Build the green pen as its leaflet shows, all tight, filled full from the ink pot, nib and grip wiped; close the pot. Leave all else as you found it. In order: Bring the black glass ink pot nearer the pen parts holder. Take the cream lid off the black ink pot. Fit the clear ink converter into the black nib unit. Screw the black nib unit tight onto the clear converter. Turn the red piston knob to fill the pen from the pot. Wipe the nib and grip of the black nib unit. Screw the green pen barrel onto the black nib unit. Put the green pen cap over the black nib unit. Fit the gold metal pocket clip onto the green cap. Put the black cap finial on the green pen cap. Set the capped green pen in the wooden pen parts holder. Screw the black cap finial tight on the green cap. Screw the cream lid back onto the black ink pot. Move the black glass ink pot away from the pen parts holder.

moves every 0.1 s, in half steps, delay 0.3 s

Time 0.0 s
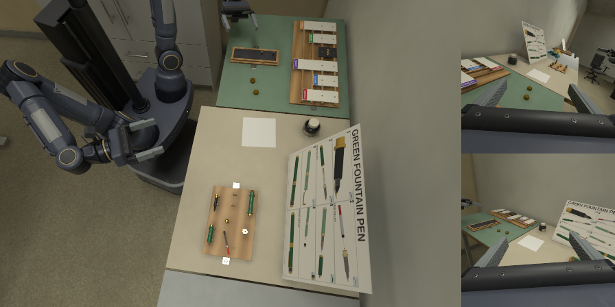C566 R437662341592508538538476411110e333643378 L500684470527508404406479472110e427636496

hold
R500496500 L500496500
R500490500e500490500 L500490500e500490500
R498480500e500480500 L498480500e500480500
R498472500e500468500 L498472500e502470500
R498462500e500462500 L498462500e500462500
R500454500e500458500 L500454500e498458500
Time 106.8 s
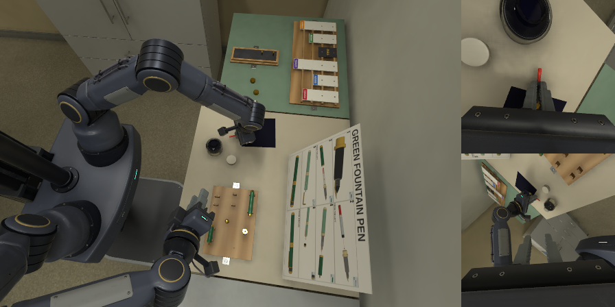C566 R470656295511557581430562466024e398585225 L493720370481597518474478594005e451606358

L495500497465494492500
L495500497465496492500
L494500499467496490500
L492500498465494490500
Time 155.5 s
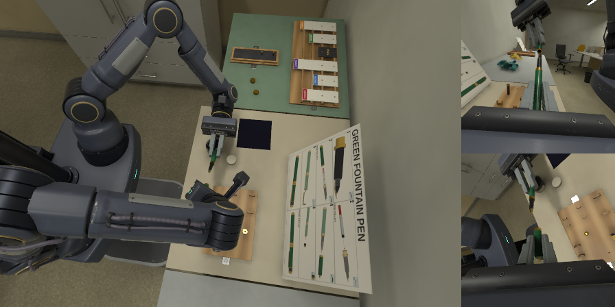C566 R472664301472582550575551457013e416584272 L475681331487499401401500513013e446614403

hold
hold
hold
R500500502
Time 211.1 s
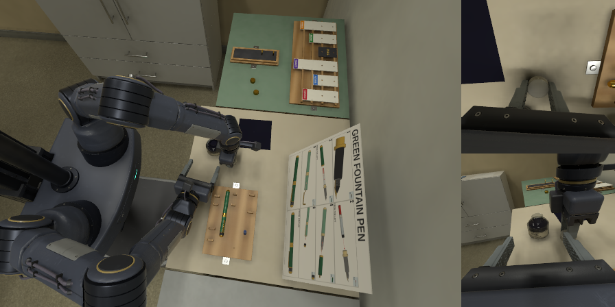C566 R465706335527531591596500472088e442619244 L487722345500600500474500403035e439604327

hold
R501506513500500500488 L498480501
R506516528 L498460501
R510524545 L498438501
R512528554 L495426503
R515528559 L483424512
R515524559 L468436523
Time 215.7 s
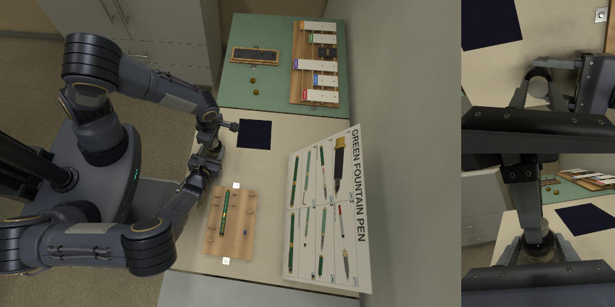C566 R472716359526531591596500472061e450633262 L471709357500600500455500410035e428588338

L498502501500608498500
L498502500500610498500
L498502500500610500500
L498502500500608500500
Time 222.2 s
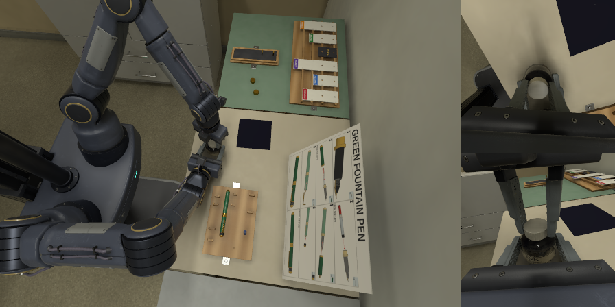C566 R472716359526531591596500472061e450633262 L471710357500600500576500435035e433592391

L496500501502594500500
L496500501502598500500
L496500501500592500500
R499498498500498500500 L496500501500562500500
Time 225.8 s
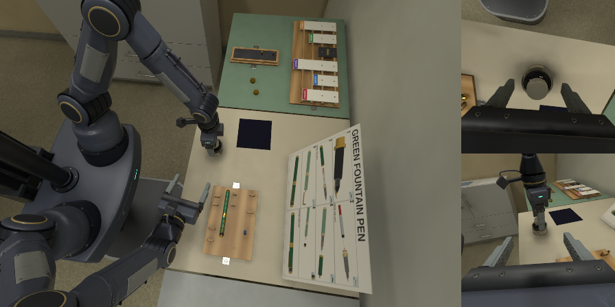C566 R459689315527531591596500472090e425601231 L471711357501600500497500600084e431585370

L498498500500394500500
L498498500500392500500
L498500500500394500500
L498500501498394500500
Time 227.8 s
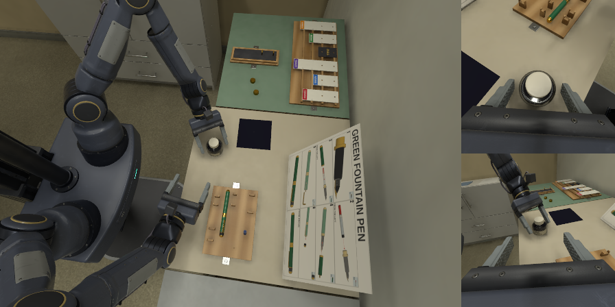C566 R459689315527531591596500472090e425601231 L472717355526574437408499462084e431602411

hold
L498498500498500500500
hold
hold
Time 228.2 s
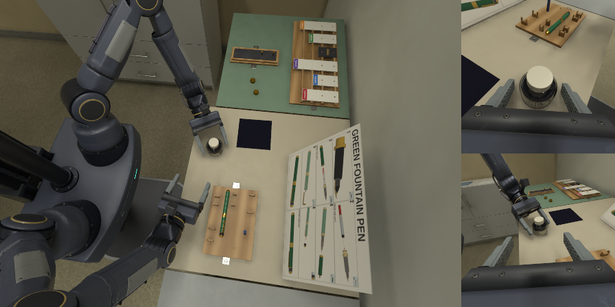C566 R459689316527531591596500472090e425601231 L472718355532558425408500462084e430613421

L498500500500500500474
hold
hold
hold
hold
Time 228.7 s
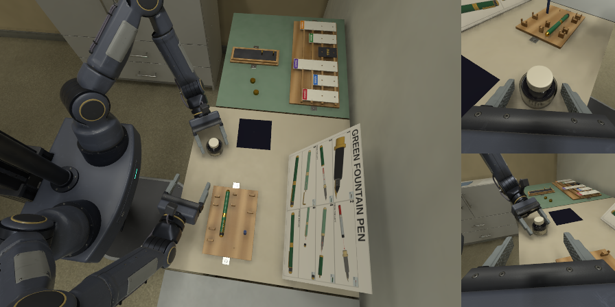C566 R459689315527531591596500472090e425601231 L472718355532557424408500462083e430613422

hold
L499498498500500500496
hold
hold
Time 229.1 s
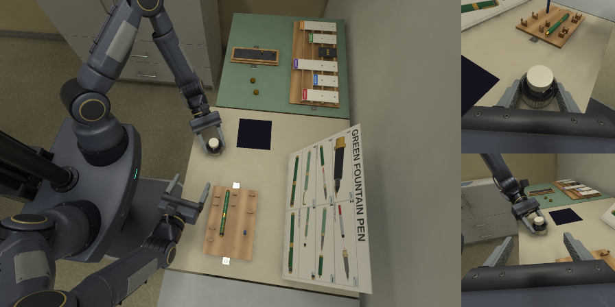C566 R459689315527531591596500472090e425601231 L472718355532557424408500462061e430613422

hold
hold
L497498497
hold
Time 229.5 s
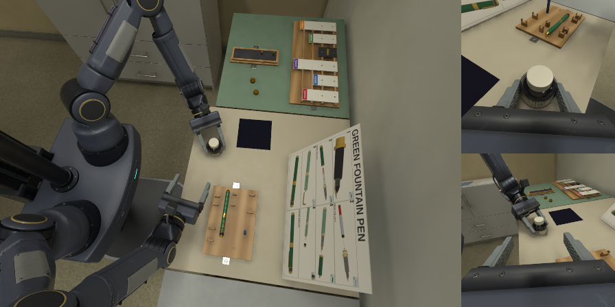C566 R459689315527531591596500472090e425601231 L472718355532557424408500462061e430613422

hold
hold
L500476500
L506458501500498500500
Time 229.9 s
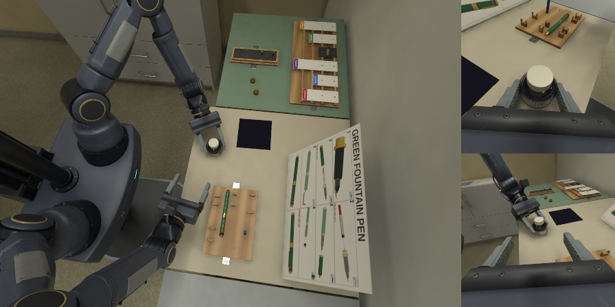C566 R459689315527531591596500472090e425601231 L472718355532557424408500462061e430613422

L534454506502492500500
L563462511502488500500
L585474516502484500500
L591486517500482500500
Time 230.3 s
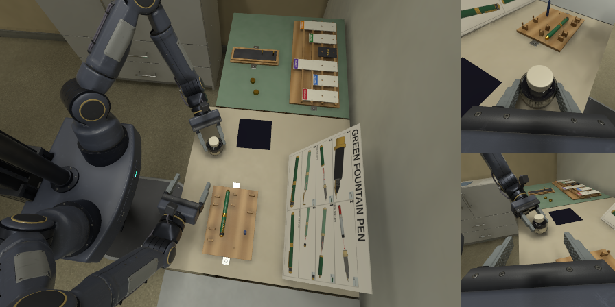C566 R459689315527531591596500472090e425601231 L473713355532558425408500460061e428607419

L590494519500482500500
L590494519500482498500
L588496519502482499500
L590496519502482500500
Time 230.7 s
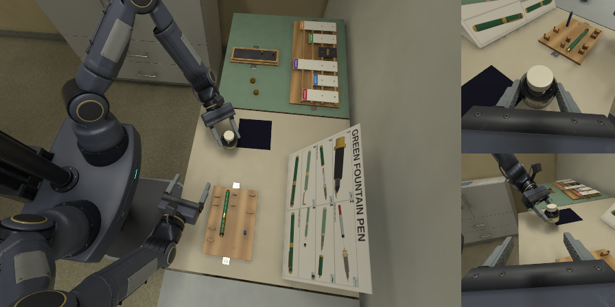C566 R459689315527531591596500472090e425601231 L489709358539559429413500451061e430606415

L592496519500484500500
L592496519500484498500
L590498519500482498500
L588496519500482498500
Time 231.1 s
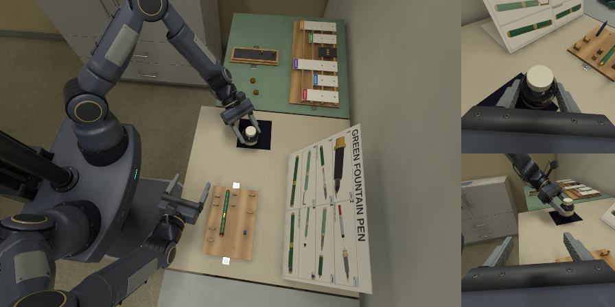C566 R459689315527531591596500472090e425601231 L508708362547559435419500441061e437609412

L588496519500482498500
L592496519500482498500
L592498519500482498500
L590500519499482498500
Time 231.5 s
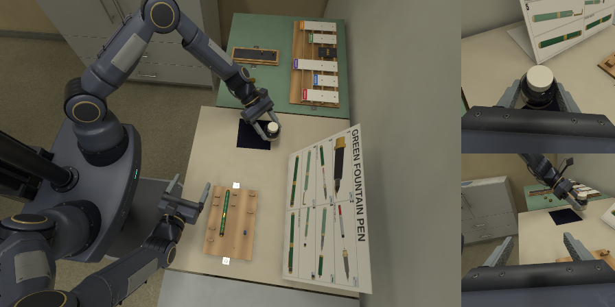C566 R459689315527531591596500472090e425601231 L530708367556559442428500431061e446616405

L590502521499482498500
L588506520499482498500
L578514518500484498500
L560524514500486498500
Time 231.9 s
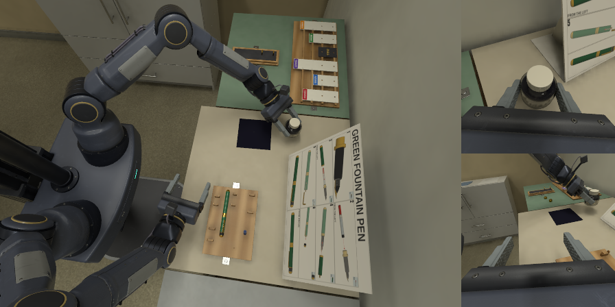C566 R459689315527531591596500472090e425601231 L547709370562558448436500423061e452622400

L533530508500490498500
L509532504
L500522502
L498514501500500500523
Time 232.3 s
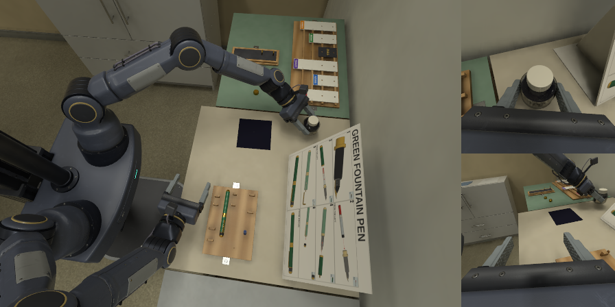C566 R459689315527531591596500472090e425601231 L564712374568558455445500417061e459634393

L498502500
hold
hold
hold
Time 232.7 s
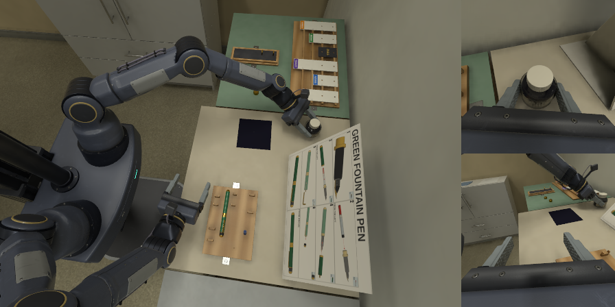C566 R459689315527531591596500472090e425601231 L566717374569558456446500416061e460640392

hold
hold
hold
L496500499
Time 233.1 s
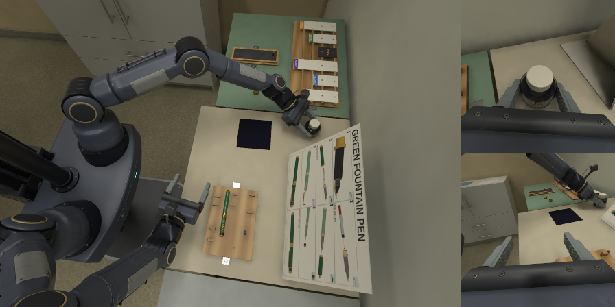C566 R459689315527531591596500472090e425601231 L566718374569558456446500416061e460640392

hold
hold
hold
L481484510
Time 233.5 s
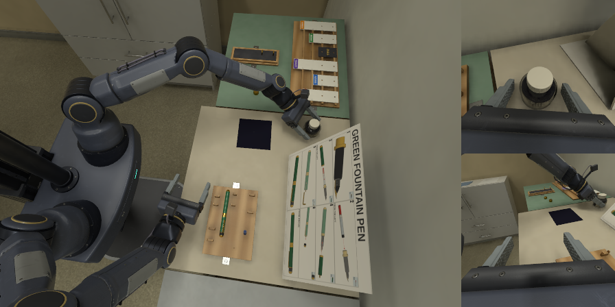C566 R459689315527531591596500472090e425601231 L566718374569558456446500416084e460640392

L462468522
L444448536
L433438540
L431428541
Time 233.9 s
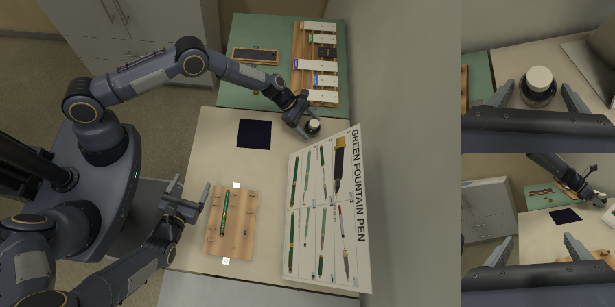C566 R459689315527531591596500472090e425601231 L564717375569558456446500416084e459638393

L436424538
L443426534
L448434529
L460446523
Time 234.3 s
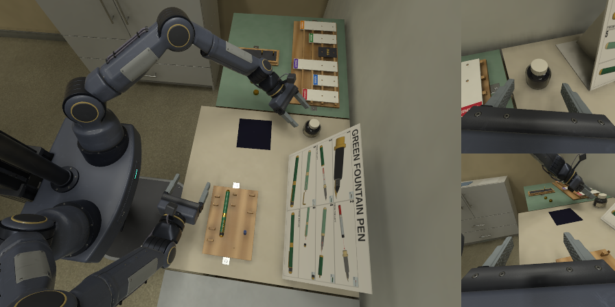C566 R459689316527531591596500472090e425601231 L550703384569557457447500415084e447617404

L470460516
L484480507
hold
hold
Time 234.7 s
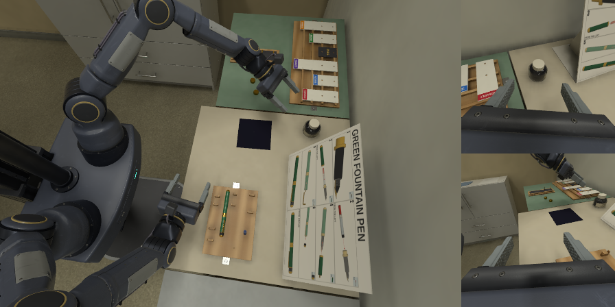C566 R459689315527531591596500472090e425601231 L541690390569557456447500415084e439606406

L498498500
hold
hold
hold
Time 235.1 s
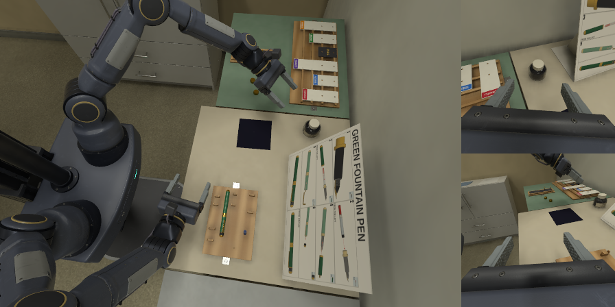C566 R459689315527531591596500472090e425601231 L540689391569558456447500416084e438606406

hold
hold
hold
hold
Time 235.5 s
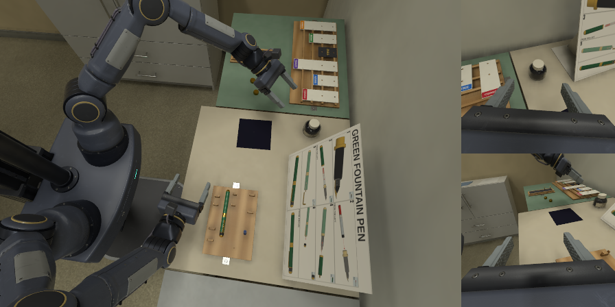C566 R459689315527531591596500472090e425601231 L540689391569558456446500416084e438606406

hold
